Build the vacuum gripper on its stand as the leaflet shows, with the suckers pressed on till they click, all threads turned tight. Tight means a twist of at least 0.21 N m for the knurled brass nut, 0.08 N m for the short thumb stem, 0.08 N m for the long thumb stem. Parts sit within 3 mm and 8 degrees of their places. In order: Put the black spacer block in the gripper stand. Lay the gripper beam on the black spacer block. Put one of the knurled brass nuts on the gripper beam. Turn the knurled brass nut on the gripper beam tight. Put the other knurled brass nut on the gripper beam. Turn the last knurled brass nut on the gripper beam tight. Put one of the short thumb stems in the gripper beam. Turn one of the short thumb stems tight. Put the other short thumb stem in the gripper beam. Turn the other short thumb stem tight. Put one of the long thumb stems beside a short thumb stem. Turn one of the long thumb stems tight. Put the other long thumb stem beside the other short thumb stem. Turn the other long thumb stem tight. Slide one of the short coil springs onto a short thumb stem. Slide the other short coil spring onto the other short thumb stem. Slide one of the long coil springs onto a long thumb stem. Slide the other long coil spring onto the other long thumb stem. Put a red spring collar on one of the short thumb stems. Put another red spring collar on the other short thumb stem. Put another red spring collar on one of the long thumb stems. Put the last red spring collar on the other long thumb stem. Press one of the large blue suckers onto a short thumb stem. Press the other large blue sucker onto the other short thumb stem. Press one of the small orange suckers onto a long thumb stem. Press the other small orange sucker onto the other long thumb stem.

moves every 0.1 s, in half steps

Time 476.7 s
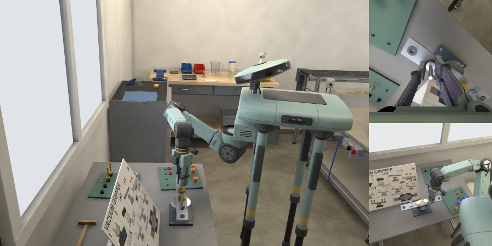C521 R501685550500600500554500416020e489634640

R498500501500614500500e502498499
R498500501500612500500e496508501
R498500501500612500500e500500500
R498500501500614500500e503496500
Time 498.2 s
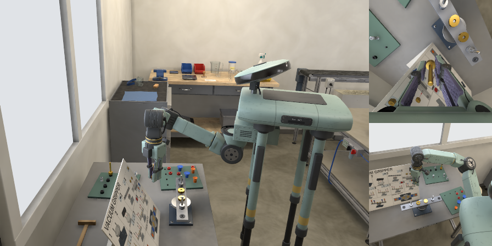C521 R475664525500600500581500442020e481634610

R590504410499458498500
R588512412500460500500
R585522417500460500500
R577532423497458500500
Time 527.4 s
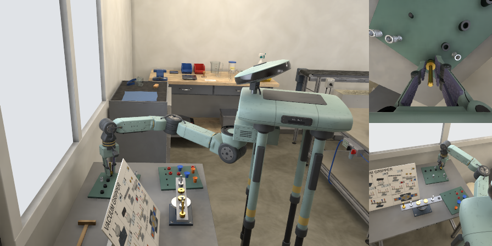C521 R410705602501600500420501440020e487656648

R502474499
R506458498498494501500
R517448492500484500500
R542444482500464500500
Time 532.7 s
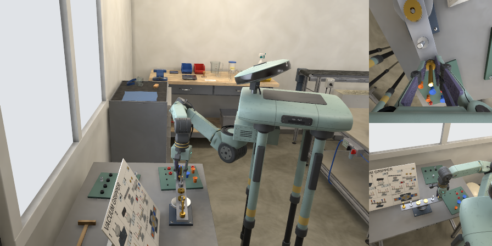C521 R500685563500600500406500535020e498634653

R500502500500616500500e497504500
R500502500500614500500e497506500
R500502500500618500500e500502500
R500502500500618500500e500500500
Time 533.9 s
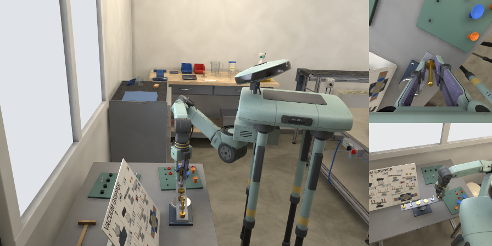C521 R500685563500600500583500556020e500631653

hold
R500502500500492500510
R500502500500480500508
R500502500500444500500
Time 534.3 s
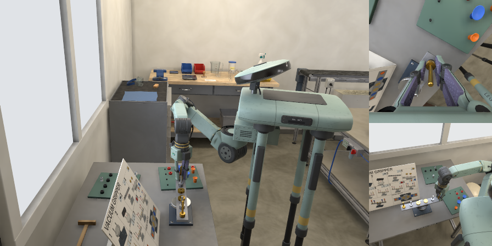C521 R500685563500600500580500560024e500631653

R500500500500408500500e464558493
R500500500500388500500
R500500500500384500500e471548490
R502500499500386500500e487520493
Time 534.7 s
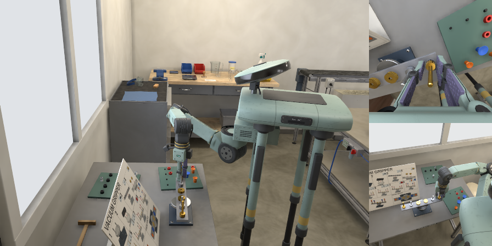C521 R500685563500600500520500598028e493643652

R500500500500386500500e498502497
R500500500500386500500e504492499
R500500500500388500500e506490501
R500500500500388500500e498504497
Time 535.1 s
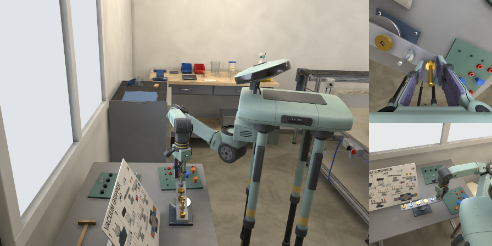C521 R500685563500600500450500587028e493642651

R500500500500388500500e497504500
R500500500500388500500e501498502
R500500500500384500500e501496502
R500500500500384500500e500500500
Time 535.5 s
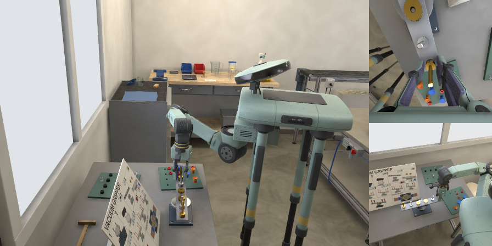C521 R500685563500600500401500514028e493643651

R500500500500386500500e500500500
R500500500500388500500e498504501
R500500500500386500500e498504501
R500500500500388500500e501496502
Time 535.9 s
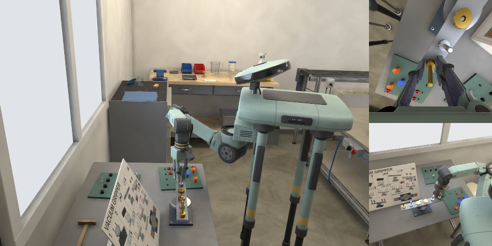C521 R500685563500600500423500436028e493643651

R500500500500388500500e499502498
R500500500500386500500e497506500
R500500500500386500500e501500502
R500498500500386500500e504490502
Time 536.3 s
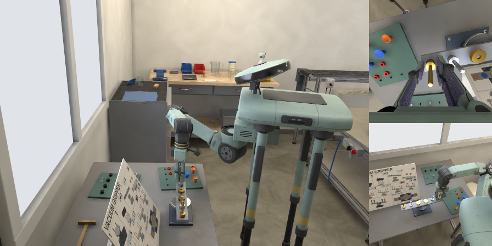C521 R500685563500600500493500400028e493643651

R500500500500386500500e503494500
R500500500500386500500e500500500
R500500500500386500500e499504498
R500500500500386500500e493512495
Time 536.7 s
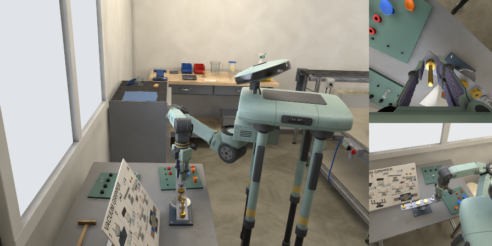C521 R500685563500600500568500427028e493643651

R500500500500394500472
R500500500500438500500
R499500498500492500500
R500500500500550500500
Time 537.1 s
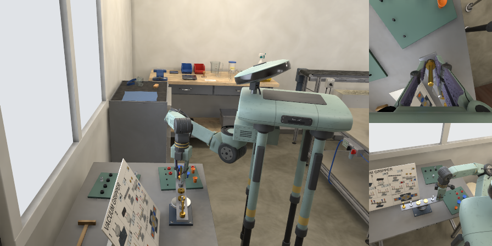C521 R500685563500600500593500464021e491647650

R500500500500592500500e531442516
R500500500500608500500
R500500500500614500500
R500500500500614500500e521466504
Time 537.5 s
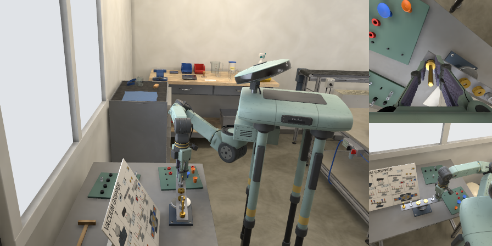C521 R500685563500600500555500417020e497635653

R500500500500614500500e503496500
R500500500500612500500e496508498
R500500500500614500500e504492499
R500500500500614500500e504492499
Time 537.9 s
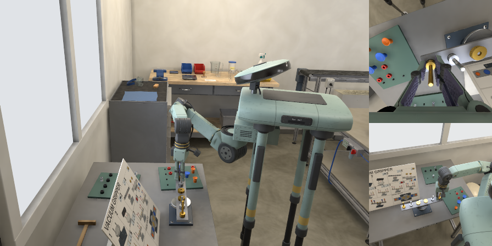C521 R500685563500600500467500406020e498634653

R499500498500612500500e499498498
R499500498500612500500e499500498
R499500498500614500500e502498499
R499500498500612500500e499502498
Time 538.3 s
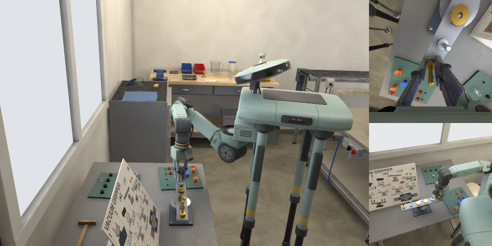C521 R500685563500600500408500460020e499633653

R499500498500612500500e496506498
R499500498500612500500e497502500
R499500498500614500500e500500500
R499500498500614500500e498502501
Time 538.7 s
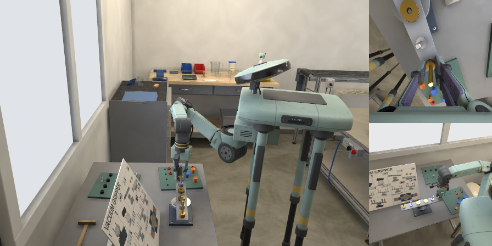C521 R500685563500600500408500540020e498633653

R499500498500612500500e497504500
R499500498500614500500e498502501
R499500498500616500500e500500500
R497500500500616500500e497504500
